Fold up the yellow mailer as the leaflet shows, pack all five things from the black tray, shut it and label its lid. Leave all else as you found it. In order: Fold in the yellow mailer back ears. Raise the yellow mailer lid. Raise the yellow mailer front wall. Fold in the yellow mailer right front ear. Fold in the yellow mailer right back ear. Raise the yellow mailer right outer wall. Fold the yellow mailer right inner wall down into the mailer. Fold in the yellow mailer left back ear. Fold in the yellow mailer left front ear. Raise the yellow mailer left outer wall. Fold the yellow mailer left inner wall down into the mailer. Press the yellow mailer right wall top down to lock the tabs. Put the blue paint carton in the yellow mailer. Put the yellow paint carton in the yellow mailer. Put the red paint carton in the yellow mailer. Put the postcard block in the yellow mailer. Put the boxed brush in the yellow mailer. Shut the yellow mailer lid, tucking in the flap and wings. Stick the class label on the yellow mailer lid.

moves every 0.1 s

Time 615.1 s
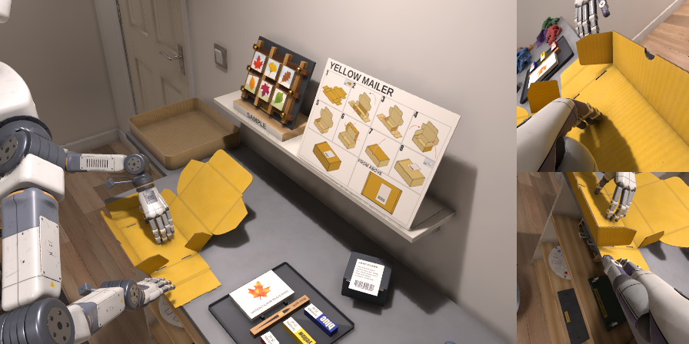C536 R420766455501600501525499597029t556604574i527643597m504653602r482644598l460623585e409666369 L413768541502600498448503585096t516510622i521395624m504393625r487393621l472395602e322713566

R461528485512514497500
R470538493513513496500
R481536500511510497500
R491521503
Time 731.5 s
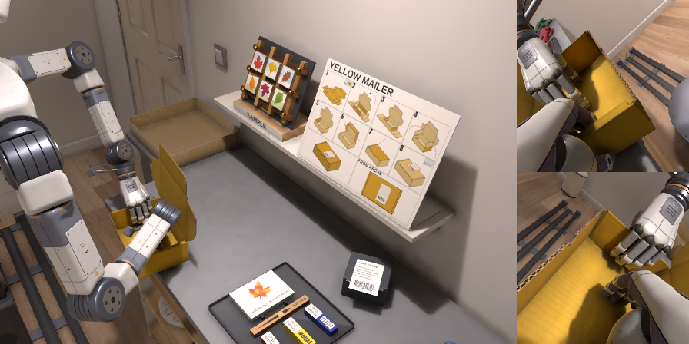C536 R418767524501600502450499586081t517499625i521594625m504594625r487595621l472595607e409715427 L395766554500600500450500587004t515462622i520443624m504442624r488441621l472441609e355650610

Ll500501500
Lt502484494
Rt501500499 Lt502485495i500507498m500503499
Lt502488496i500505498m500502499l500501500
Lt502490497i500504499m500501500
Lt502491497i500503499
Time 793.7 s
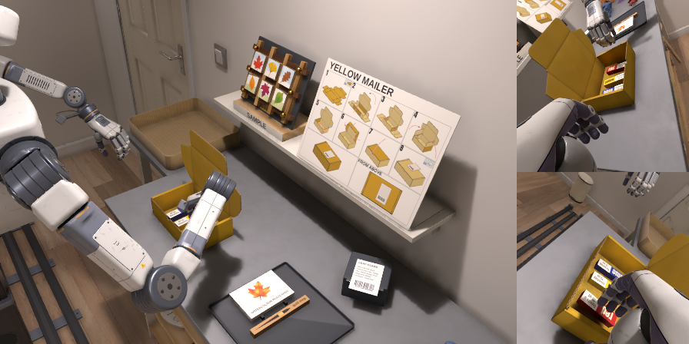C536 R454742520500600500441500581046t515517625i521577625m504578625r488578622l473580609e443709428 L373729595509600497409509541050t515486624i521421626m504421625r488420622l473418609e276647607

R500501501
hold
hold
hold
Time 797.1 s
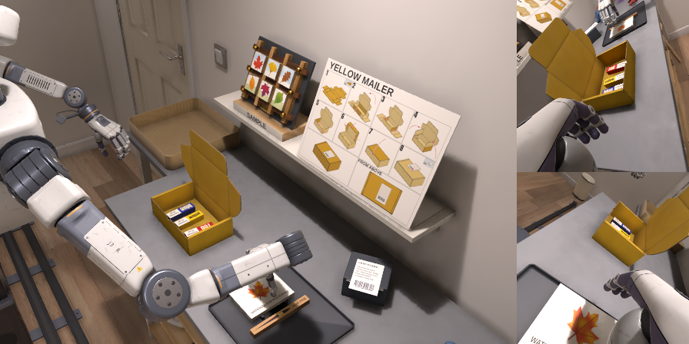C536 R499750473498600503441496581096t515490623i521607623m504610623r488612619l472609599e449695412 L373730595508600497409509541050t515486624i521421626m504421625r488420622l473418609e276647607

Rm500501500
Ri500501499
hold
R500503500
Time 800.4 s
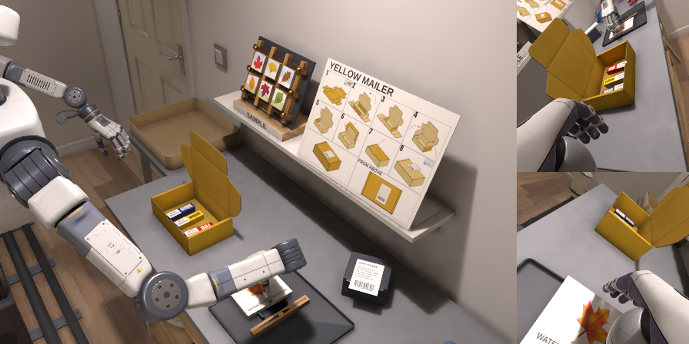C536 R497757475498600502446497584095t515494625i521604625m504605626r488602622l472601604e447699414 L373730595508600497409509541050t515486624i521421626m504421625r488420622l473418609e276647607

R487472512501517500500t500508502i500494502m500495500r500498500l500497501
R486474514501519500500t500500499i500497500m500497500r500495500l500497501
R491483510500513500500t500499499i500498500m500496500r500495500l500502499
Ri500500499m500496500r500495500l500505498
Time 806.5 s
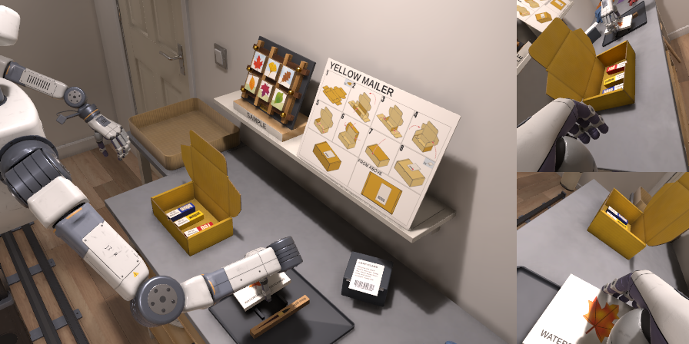C536 R495755477498600503452497588096t515485622i521602625m504601626r487602622l472598606e445699411 L373730595508600497409509541050t515486624i521421626m504421625r488420622l473418609e276647607

R485471515500520500500
R484475516501521500500
R484480516501521500500
R484487516501521500500
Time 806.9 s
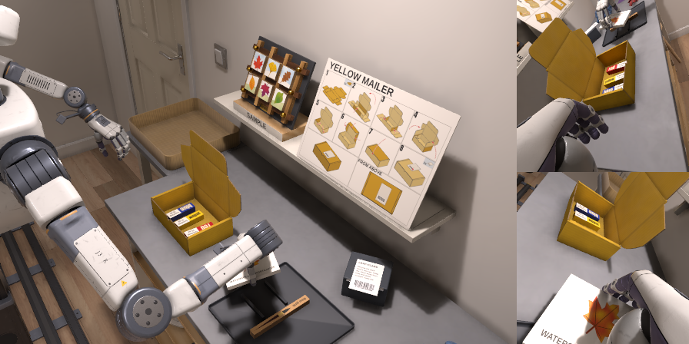C536 R489745483500600503479497598096t515485622i521602625m503601626r487602622l472598606e440698402 L373730595509600497409509541050t515486624i521421626m504421625r488420622l473418609e276647607

R485493516500521500500
R485497516500521501500
R484499517500522501500
R484499517501522500500
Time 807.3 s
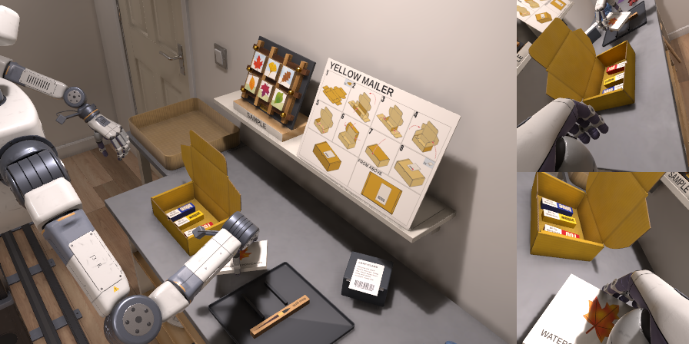C536 R483743489500600503508497600096t515485622i521602625m503601626r487602622l472598606e435700399 L373730595508600497409509541050t515486624i521421626m504421625r488420622l473418609e276647607

R484499516501521500500t499526505m501492500r501495501
R484499516500521500500
R484500516500521500500
R484500516500521500500
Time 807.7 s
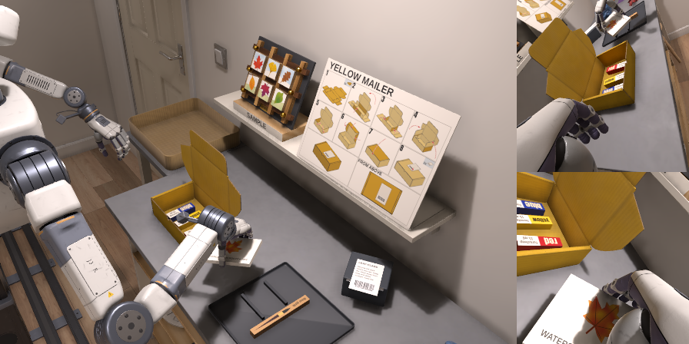C536 R477743496501600503536496593096t515485622i521602625m504601625r487602622l472598606e430705400 L373730595508600497409509541050t515486624i521421626m504421625r488420622l473418609e276647607

R484499516500521500500
R485498516500521500500
R485498516500521500500
R485499516500521500500
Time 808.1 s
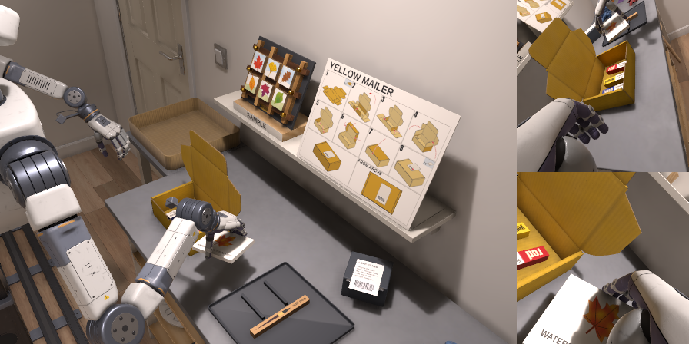C536 R471743502502600503561496579096t515485622i521602625m504601625r487602622l472598606e422715408 L373730595508600497409509541050t515486624i521421626m504421625r488420622l473418609e276647607

R484499517500521500500
R482499522500518500500
R478500529499513500500
R474500539499507500500
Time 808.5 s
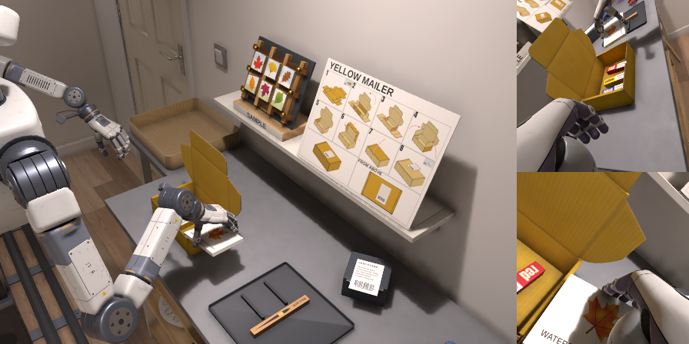C536 R464743511502600503579496562096t515485622i521602625m504601625r487602622l472598606e415723422 L373730595508600497409509541050t515486624i521421626m504421625r488420622l473418609e276647607

R471500546500503500500
R469500551
R467500552e498505545
R467500553t498525505r501494501e513498541
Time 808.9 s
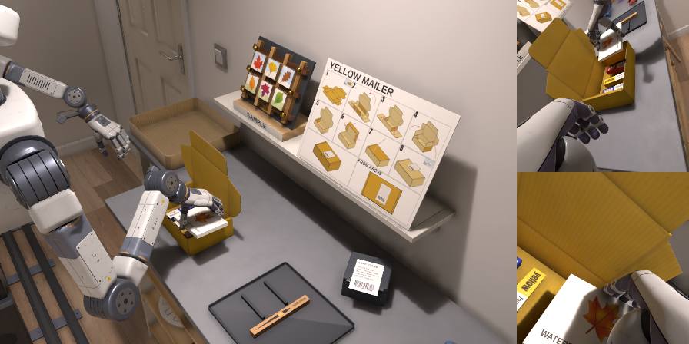C536 R452743530502600502580497559096t515485622i521602625m504601625r487602622l472598606e411728440 L373730595508600497409509541050t515486624i521421626m504421625r488420622l473418609e276647607

R469502552e525492538
R476511547e529488533
R483521540e521489527
R492532526e507495515
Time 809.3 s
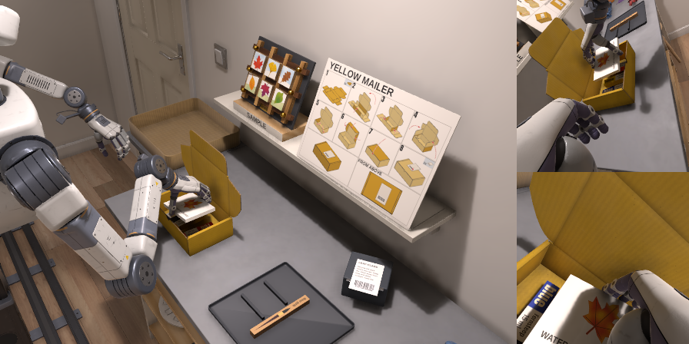C536 R442747549503600502580496559096t514484622i521601626m504601625r488601622l472598606e421724453 L373730595508600497409509541050t515486624i521421626m504421625r488420622l473418609e276647607

R497538513e496501504
R499537504e493503497
R500530500
R500518499500500500500
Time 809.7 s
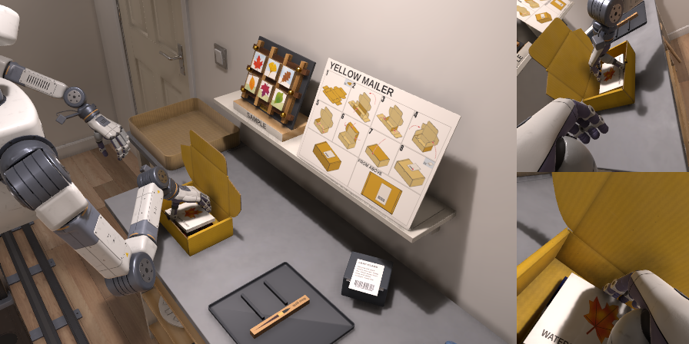C536 R441760553503600502580496559096t514484622i521601626m504601625r488601622l472598606e419724454 L373730595509600497409509541050t515486624i521421626m504421625r488420622l473418609e276646607

R500508499t501526506i499492502r500495501
R500505499
hold
hold
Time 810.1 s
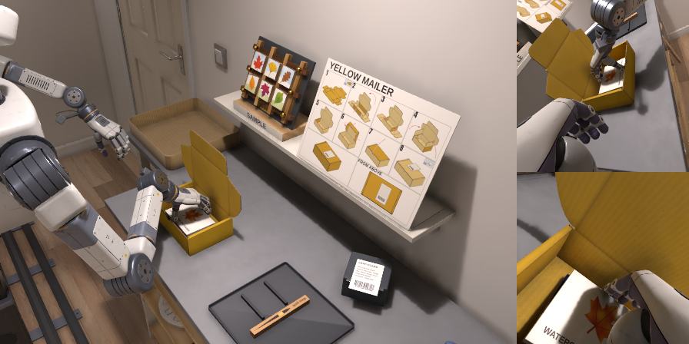C536 R441761553504600503580495559096t514484622i520602625m504601625r488601622l472598606e419725454 L373730595509600497409509541050t515486624i521421626m504421625r488420622l473418609e276646607

hold
R501500500500500500500
hold
R501501501t500525505i501492502m500492501
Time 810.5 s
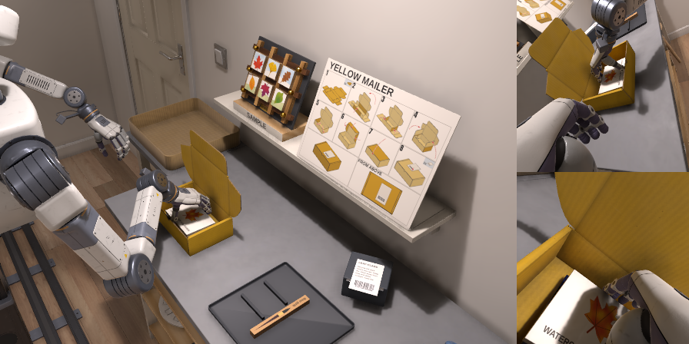C536 R442761553505600504580494559096t515484622i520602625m504602625r488600622l472598606e419725453 L373730595508600497409509541050t515486624i521421626m504421625r488420622l473418609e276646607

hold
R500501500
hold
R500500500500500500500
hold
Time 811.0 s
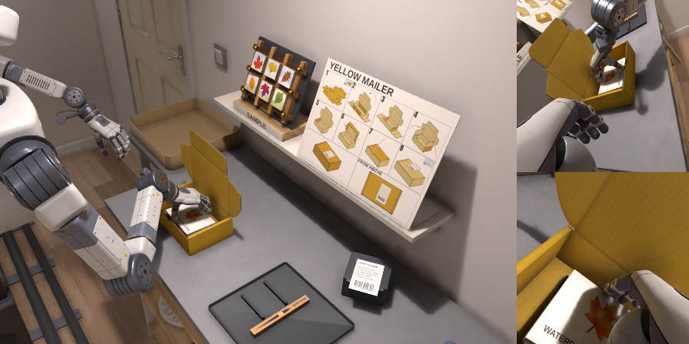C536 R442761553505600504580494559096t515485622i521602625m504602626r488600622l472598606e419725453 L373730595509600497409509541050t515486624i521421626m504421625r488420622l473418609e276646607

Rt498523505m501491500
hold
Rt499517505i500494502m500493501r500497501
Rt500506502i500498501m500498501r500499500
Rt500500499i500502499m500501500r500501500l500501500
Rt500497498i500503499m500503500r500503500l500503499
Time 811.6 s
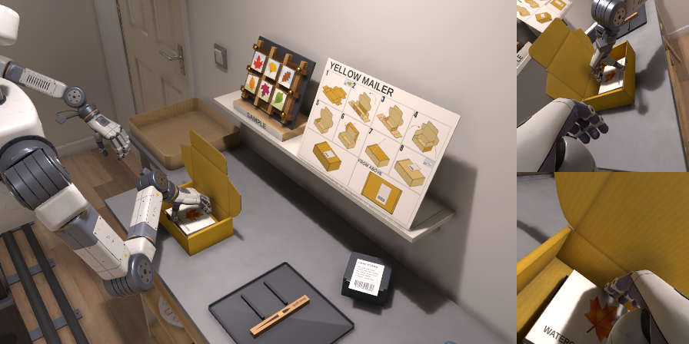C536 R442761553505600504580494559096t515484622i521603625m504603626r488601622l472598606e418725453 L373730595509600497409509541050t515486624i521421626m504421625r488420622l473418609e276646607

Rt500495497i500505498m500505499r500503500l500504498
Rt500497498r500504500
Rt500501500i500505498m500504498r500504499l500503499
Ri500506497m500504498r500507497l501504497
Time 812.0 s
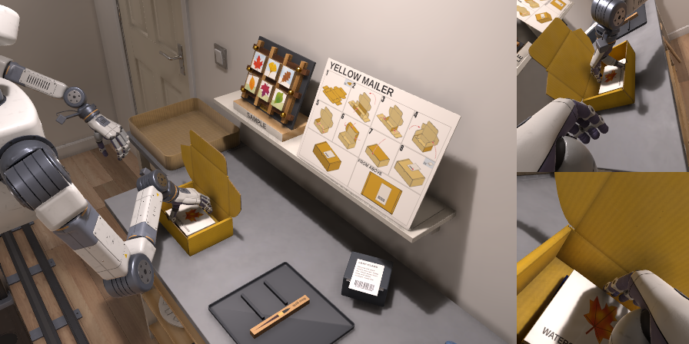C536 R442761553505600504580494559096t515481619i521604625m504608625r488606622l472602604e418725453 L373730595508600497409509541050t515486624i521421626m504421625r488420622l473418609e276646607

R500498500t500502501i500507497l501504497
R500488499498500502500
R499476498i501506497
R498466494
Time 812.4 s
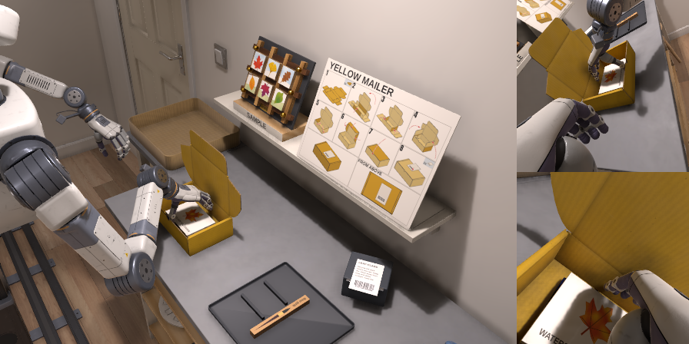C536 R441757553503600502580496559096t515483620i521607624m504611623r488611619l473602603e419724454 L373730595508600497409509541050t515486624i521421626m504421625r488420622l473418609e276646607

R500462488
R508469475
R516481463e514496469
R523491454e516494456
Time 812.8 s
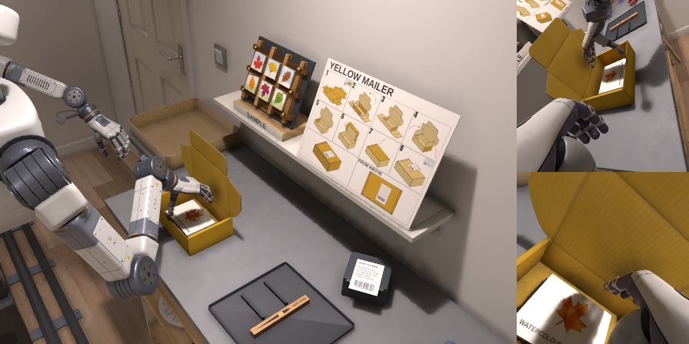C536 R444745544503600502580496559096t515483620i521608623m504611623r488611619l473602603e423723448 L373730596509600497409509541050t515486624i521421626m504421625r488420622l473418609e276646607

R526494452
R527496450
R525495453
R516497470
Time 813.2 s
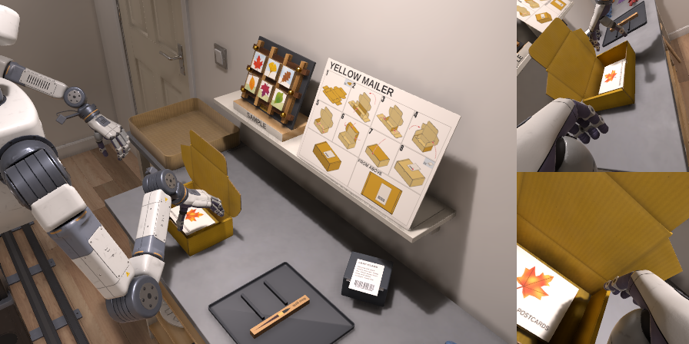C536 R454743525503600502580496559096t515483620i521608623m504611623r488611619l473603603e427720429 L373730595509600497409509541050t515486624i521421626m504421625r488420622l473418609e276646607

R507499488
hold
R500500501
hold
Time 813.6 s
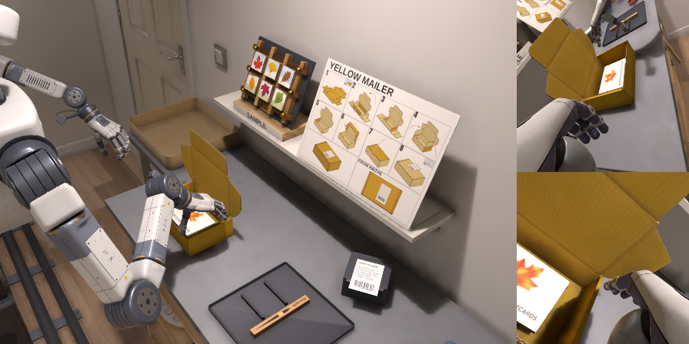C536 R456743522503600502580497559096t515483620i521608623m504611623r488611619l473603603e428718426 L373730596508600497409509541050t515486624i521421626m504421625r488420622l473418609e276646607

R505501494500496500500t500510504i500487502m500488502r500489503l499489505
R514503482500488500500t500511504
R522504472500482500500t500510503m500490501r500491502l499489505
R525504469500480500500t500507501i500489500m500487500r500488500l500487501
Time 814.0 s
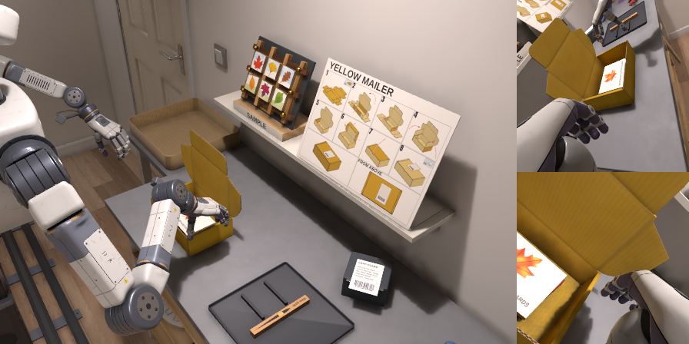C536 R460743516503600502571497570089t515493624i521595625m504599625r488601622l473589609e432713416 L373730596509600497409509541050t515486624i521421626m504421625r488420622l473418609e276646607

R525503470500479500500i500488500m500487500r500489500
R525503470499479500500t500510500i500488500m500487500r500489500l500491499
R525503470499479501500t500512500i500489500m500488500r500488500l499498499
R525504470500480501500t500512500i500490500m500488500r500488500l500498500
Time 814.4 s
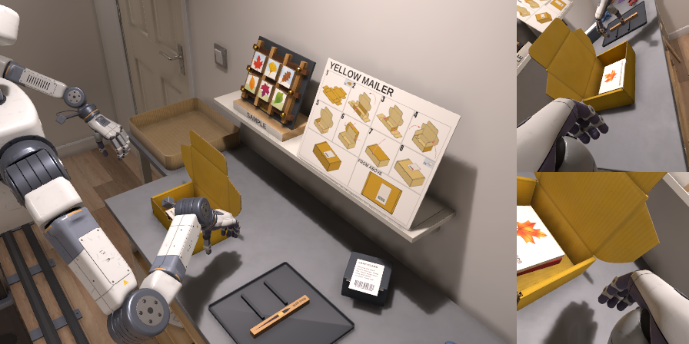C536 R470745504502600501549498587063t515504624i521581626m504583625r488586622l473577609e439698401 L373730595509600497409509541050t515486624i521421626m504421625r488420622l473418609e276646607

R526504469500479500500t500512500i500495500m500490500r500488500
R525504469500479500500t500512500i500496500m500495500r500495500
R525503469499479500500t500501500m500500501r500496500l500499500
R525503470499480501500t500507499i500493499m500498500
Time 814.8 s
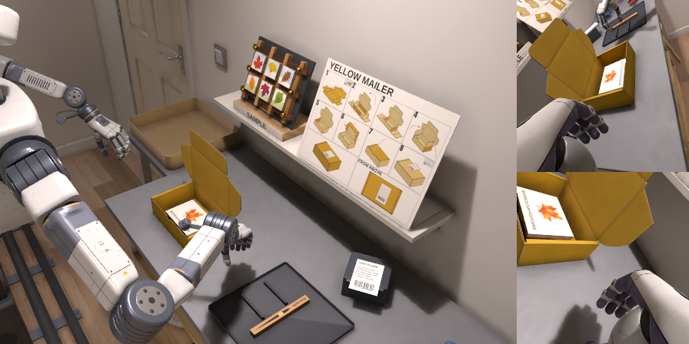C536 R480746492501600501522498597043t515516624i521574626m504574625r488576622l473576609e444683393 L373730595509600497409509541050t515486624i521421626m504421625r488420622l473418609e276646607

R525504470500479501500t500501500i500499500m500499500r500498500
R524504471500479500500t500510499i500496499m500497499
R524503471500479500500t500502500i500503500m499500500
R524503470499479500500m500501500
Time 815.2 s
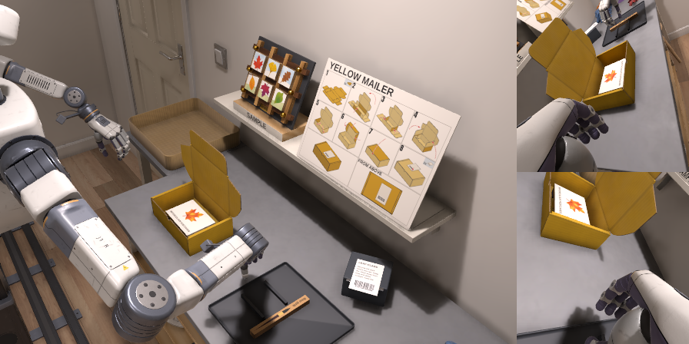C536 R490748480501600501495499600035t515522624i521570625m504573625r488574622l473576609e446680392 L373730595509600497409509541050t515486624i521421626m504421625r488420622l473418609e276646607

R525504470499479500500m500501500
R525504470499479500500
R524504470500478500500
R524504470500479500500
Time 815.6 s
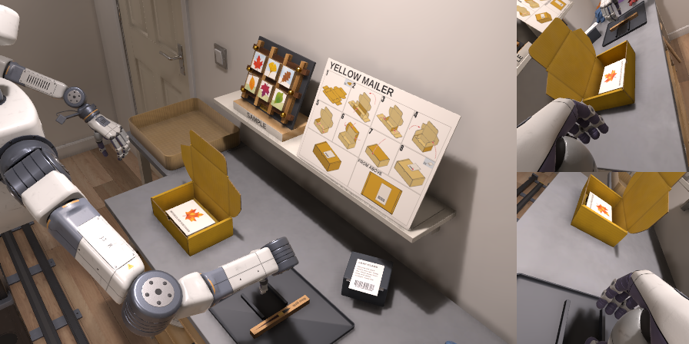C536 R499749467500600501466499594038t515520624i521573625m504573625r488574622l473576609e449682397 L373730595509600497409509541050t515486624i521421626m504421625r488420622l473418609e276646607

R525504470499479500500
R525504471498479500500
R520503477499483500500
R510501488499491500500
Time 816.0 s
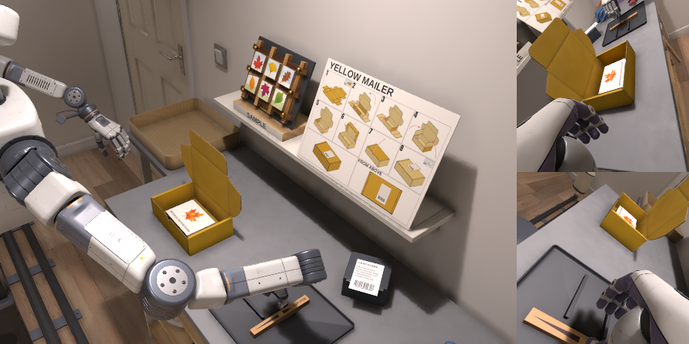C536 R509750456500600501442499582038t515520624i521573625m504573625r488574622l473576609e454684408 L373730595508600497409509541050t515486624i521421626m504421625r488420622l473418609e276646607

hold
R500500499
hold
hold
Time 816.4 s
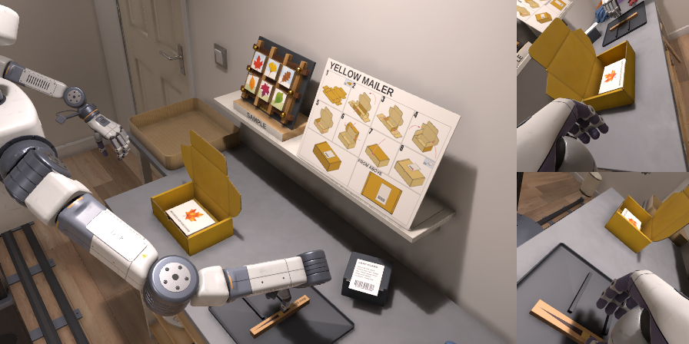C536 R509750455500600500440500580038t515520624i521573625m504573625r488574622l473576609e455684409 L373730595509600497409509541050t515486624i521421626m504421625r488420622l473418609e276646607

R500518501
R500535501
R499542501500499500500
R500533500
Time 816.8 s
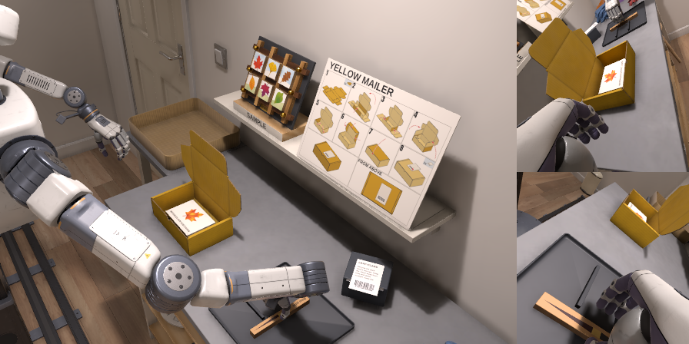C536 R509761455500600500440500580038t515520624i521573625m504573625r488574622l473576609e455688414 L373730595508600497409509541050t515486624i521421626m504421625r488420622l473418609e276646607

R500520500
hold
hold
hold
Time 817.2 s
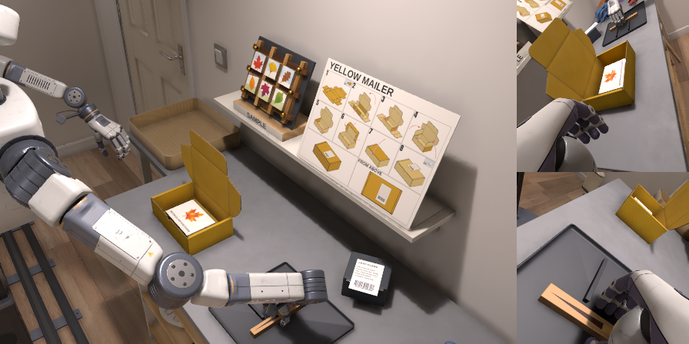C536 R509766455500600500440500580038t515520624i521573625m504573625r488574622l473576609e455690417 L373730595509600497409509541050t515486624i521421626m504421625r488420622l473418609e276646607

hold
Rt500504500i500496500m500496500r500495500l500495500
hold
Rt500504500i500496500m500496500r500495500l500495500
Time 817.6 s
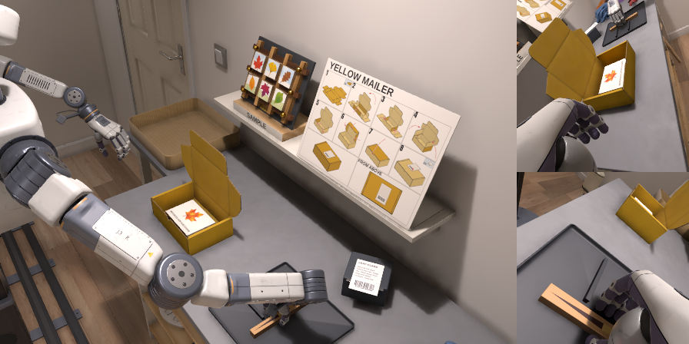C536 R509766455500600500440500580031t515523624i521570625m504570625r488570622l473571609e455690417 L373730595508600497409509541050t515486624i521421626m504421625r488420622l473418609e276646607

Rt500503500i500496500m500496500r500495500l500495500
Rt500503500i500496500m500496500r500495500l500495500
Rt500503500i500496500m500496500r500495500l500495500
Rt500503500i500496500m500496500r500494500l500495500
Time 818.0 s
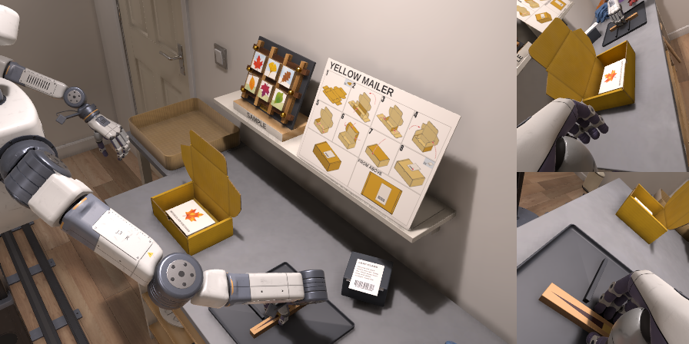C536 R509766455500600500440500580024t515527624i521565625m504565625r488564622l472565609e455690417 L373730595508600497409509541050t515486624i521421626m504421625r488420622l473418609e276646607

Rt500503500i500496500m500496500r500495500l500495500
Rt500504500i500496500m500496500r500494500l500495500
Rt500499500i500496500m500496500r500494500l500495500
Ri500496500m500496500r500500499l500495500
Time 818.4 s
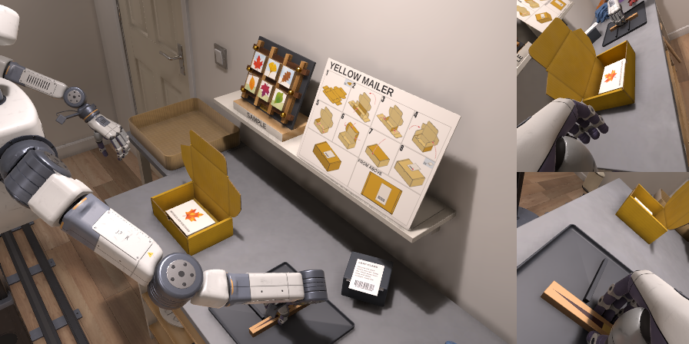C536 R509766455500600500440500580018t516527624i521561625m504560625r488558622l472559609e455690417 L373730595509600497409509541050t515486624i521421626m504421625r488420622l473418609e276646607

Ri500495500m500495500r500501499l500495500
Ri500501500m500495500l500495500
Rt499502500i500499500m500501500l500497500
Rt500507499i500498499m500501499l501500500
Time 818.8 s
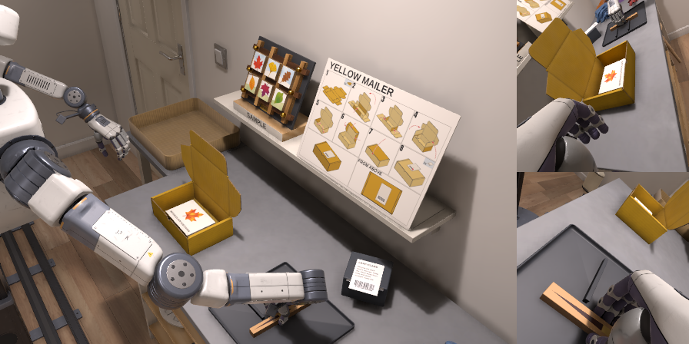C536 R509766455500600500440500580018t515526624i521559626m504558625r488560621l472554609e455690417 L373730595509600497409509541050t515486624i521421626m504421625r488420622l473418609e276646607

Rt500512498i500495499m500499499r500499500
Rt501513497i500493498m500496499l500501500
Rt501511497
Rt501512497i499492497m500495498r500499500l500499500
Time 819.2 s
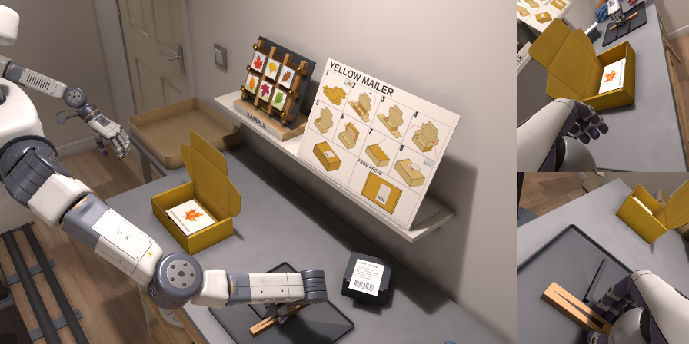C536 R509766455500600500440500580015t515528624i522559626m504559626r488559622l472555609e455690417 L373730595509600497409509541050t515486624i521421626m504421625r488420622l473418609e276646607

hold
hold
R499488501500501500500
R498476503500503500500
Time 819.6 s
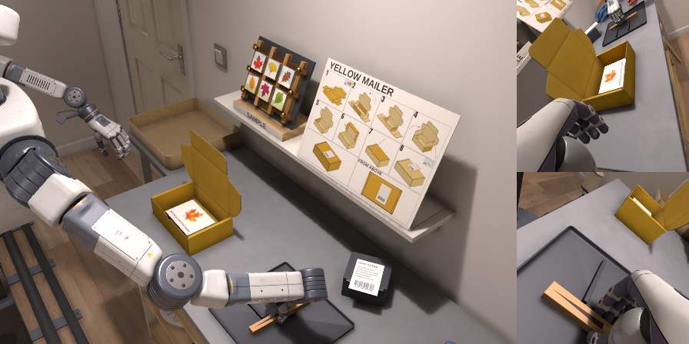C536 R509763456500600500440500580015t515528624i521559625m503558625r488558622l473554609e455690416 L373730595508600497409509541050t515486624i521421626m504421625r488420622l473418609e276646607

R493469509500508500500e494487470
R487471515500513500500
R482472521500518500500
R480472524501520500500
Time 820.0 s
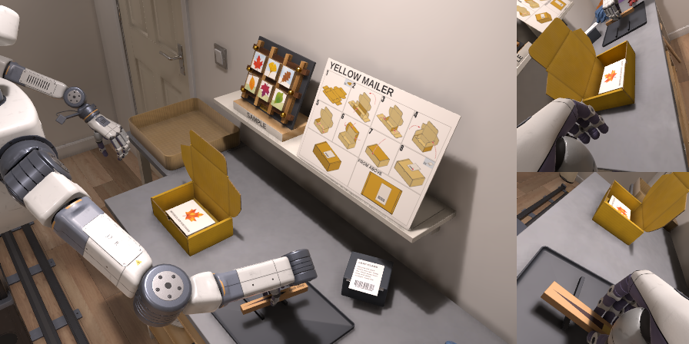C536 R504752462500600499457501590015t515528624i521559625m503558625r488558622l473554609e452685404 L373730595509600497409509541050t515486624i521421626m504421625r488420622l473418609e276646607

R478474525501521500500
R479478525501521500500
R479486525501521500500
R479493526501521500500
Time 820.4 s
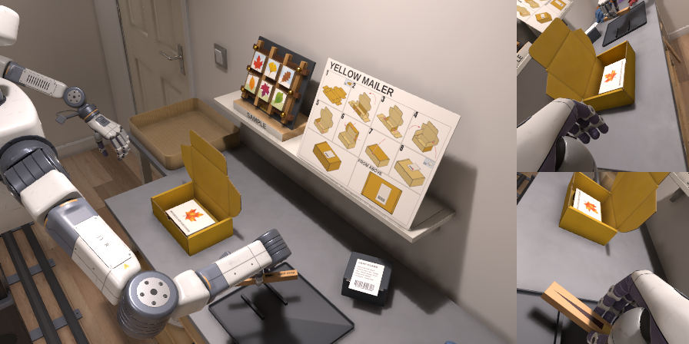C536 R496744472501600500484501599015t515528624i521559625m503558625r488558622l473554609e447679393 L373730595509600497409509541050t515486624i521421626m504421625r488420622l473418609e276646607

R478497525500521501500
R479499525500521501500
R479499525500521500500
R478500525501521500500
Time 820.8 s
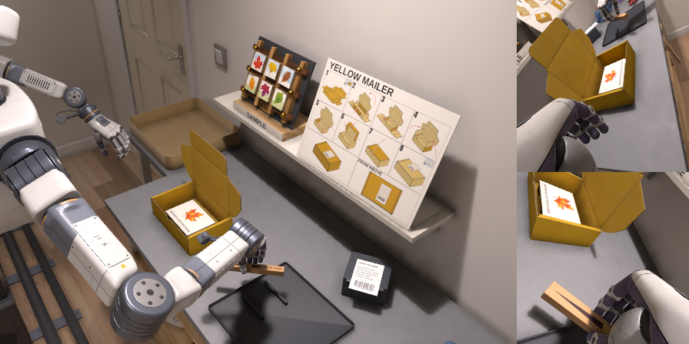C536 R487744482500600499512501599015t515528624i521559625m503558625r488558622l473554609e446677390 L373730595508600497409509541050t515486624i521421626m504421625r488420622l473418609e276646607

R479498525501521500500
R479498525501521501500
R479499526500521500500
R479499525500521500500
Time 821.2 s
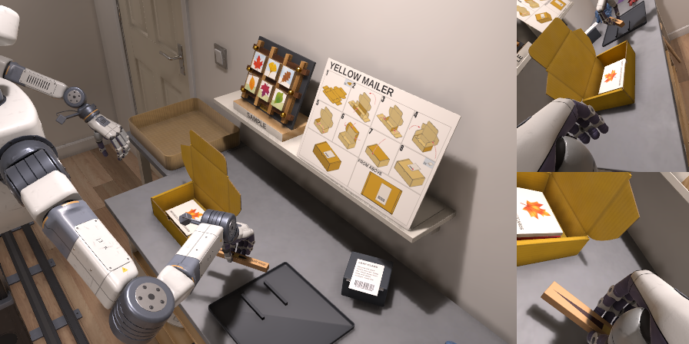C536 R479744492500600500539500592015t515528624i521559625m503558625r488558622l473554609e445681392 L373730595508600497409509541050t515486624i521421626m504421625r488420622l473418609e276646607

R479499525500522500500
R480499525500522500500
R480499525500521500500
R480499525500521500500
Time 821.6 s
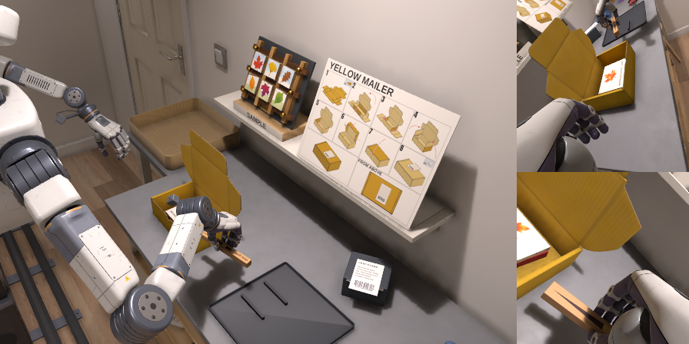C536 R471743502500600500564500577015t515528624i521559625m503558625r488558622l473554609e441694399 L373730595508600497409509541050t515486624i521421626m504421625r488420622l473418609e276646607

R479499526500520500500
R478499528500519500500
R475499535500513499500
R472500543500507499500e492528551
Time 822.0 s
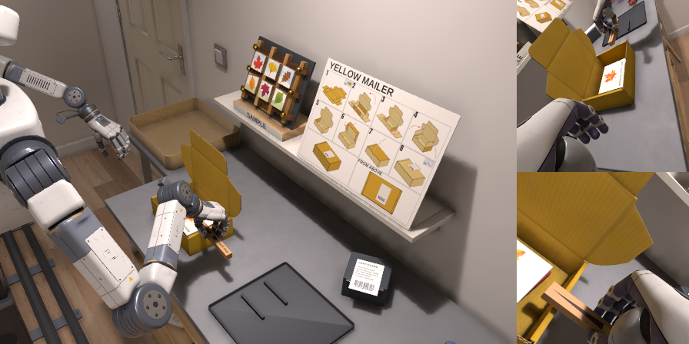C536 R462743514500600501580500561015t515528624i521559625m503558625r488558622l473554609e436709414 L373730595508600497409509541050t515486624i521421626m504421625r488420622l473418609e276646607

R469500549500503500500e493524555
R469500550e492520556
R468501552e490517557
R468501552
